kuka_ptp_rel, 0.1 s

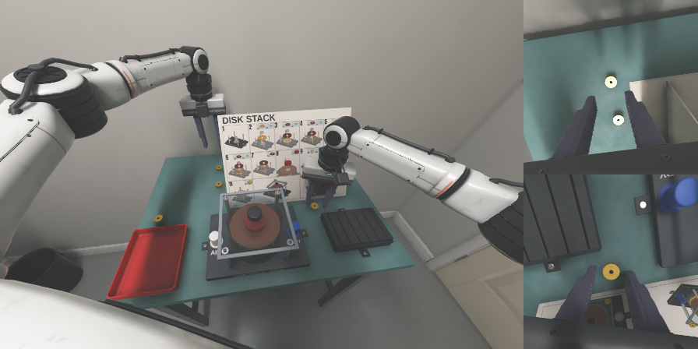R joints 77 16 -81 74 77 -91 -125, 528 -67 896, 0 0 -100, -4 100 0, 42. L joints 99 30 -104 44 102 -89 35, 621 329 995, -1 0 -100, 37 -93 0, 42. Torso joints 394. Base. Head 15 45. Camera 149 20 1365, 69 18 -71, 25 -97 0

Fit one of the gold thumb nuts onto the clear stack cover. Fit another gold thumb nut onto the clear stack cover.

L: PTP_REL {A1 -2.39, A2 0.00, A3 0.30, A4 -0.03, A5 -0.82, A6 2.12, A7 0.14}
